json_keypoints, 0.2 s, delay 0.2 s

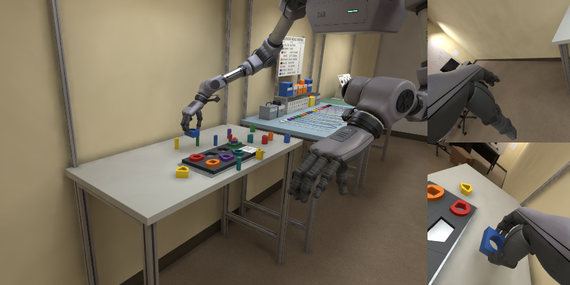R 357 -523 965, 1 0 -100, 98 20 1, 42, tips 15 17 124, 23 74 125, 5 74 125, -12 43 56, -28 40 51. L 493 357 1074, 12 3 -99, -98 18 -11, 96, tips 15 12 123, 26 -105 124, 5 -106 125, -16 -106 122, -40 -102 103. Base. Camera 942 713 1340, -47 -83 -31, -87 49 2
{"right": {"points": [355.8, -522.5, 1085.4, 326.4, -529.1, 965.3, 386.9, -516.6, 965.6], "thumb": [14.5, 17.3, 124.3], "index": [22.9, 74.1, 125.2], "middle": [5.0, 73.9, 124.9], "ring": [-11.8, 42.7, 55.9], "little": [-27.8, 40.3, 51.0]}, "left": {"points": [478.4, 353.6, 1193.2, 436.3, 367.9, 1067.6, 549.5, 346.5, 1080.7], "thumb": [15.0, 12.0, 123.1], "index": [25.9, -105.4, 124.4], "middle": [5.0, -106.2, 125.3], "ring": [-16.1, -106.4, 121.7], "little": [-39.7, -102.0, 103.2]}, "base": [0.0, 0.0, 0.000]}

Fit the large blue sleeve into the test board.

{"right": {"points": [352.3, -512.1, 1086.0, 330.9, -520.5, 965.9, 375.2, -504.2, 966.1], "thumb": [17.4, 51.2, 114.3], "index": [22.0, 56.5, 121.1], "middle": [5.0, 56.7, 119.2], "ring": [-11.6, 41.9, 56.6], "little": [-27.6, 40.4, 51.0]}, "left": {"points": [478.3, 353.6, 1193.1, 436.1, 367.9, 1067.5, 549.4, 346.5, 1080.6]}, "base": [-0.3, 0.0, 0.000]}
